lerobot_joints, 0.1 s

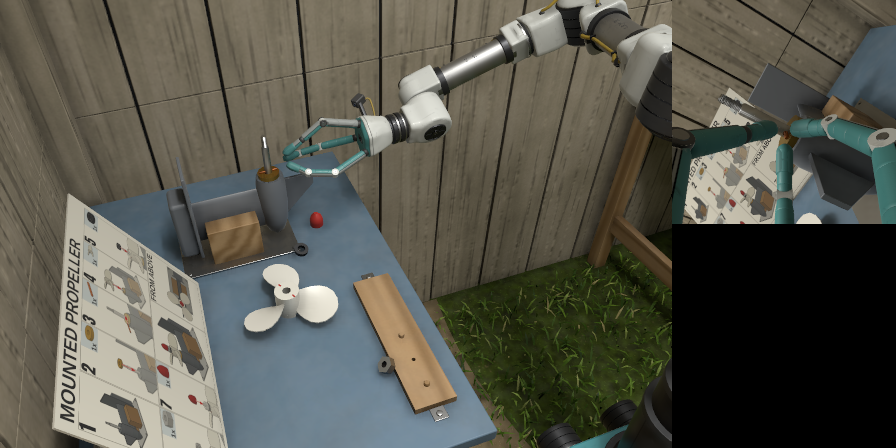R joints 105 112 -122 102 -122 -20 21, 544 -587 941, 100 0 -6, -6 0 -100, 14, tips 0 -13 199, 12 6 199, -11 7 199. Torso joints 272. Base. Camera 729 330 1583, -21 -72 -66, -95 32 -5
{"j1.pos": 105.0, "j2.pos": 112.3, "j3.pos": -121.6, "j4.pos": 101.9, "j5.pos": -122.1, "j6.pos": -20.2, "j7.pos": 21.2, "grip.pos": 8, "thumb_x.pos": 0.0, "thumb_y.pos": -13.2, "thumb_z.pos": 199.4, "index_x.pos": 11.8, "index_y.pos": 6.3, "index_z.pos": 199.0, "middle_x.pos": -11.3, "middle_y.pos": 7.2, "middle_z.pos": 199.2, "t1.pos": 272.1, "forward.pos": 0.0, "left.pos": 0.0, "turn_left.pos": 0.0}

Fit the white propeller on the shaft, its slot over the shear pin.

{"j1.pos": 104.2, "j2.pos": 113.0, "j3.pos": -121.1, "j4.pos": 102.4, "j5.pos": -122.5, "j6.pos": -20.6, "j7.pos": 21.6, "grip.pos": 8, "thumb_x.pos": 0.0, "thumb_y.pos": -13.2, "thumb_z.pos": 199.4, "index_x.pos": 12.0, "index_y.pos": 6.3, "index_z.pos": 199.0, "middle_x.pos": -11.2, "middle_y.pos": 7.1, "middle_z.pos": 199.3, "t1.pos": 272.0, "forward.pos": 0.0, "left.pos": -0.1, "turn_left.pos": 0.0}
